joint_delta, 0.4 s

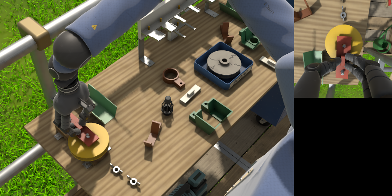R joints 125 0 -109 101 -63 30 99, 630 217 107, 0 1 -100, -6 100 1, 9, tips 0 -16 176, 15 15 178, -15 15 178. Torso joints 443. Camera 2 492 1066, 46 -41 -79, -67 -75 0

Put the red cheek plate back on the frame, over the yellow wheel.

R500500500500500500500509t500494500i500506500m500506500
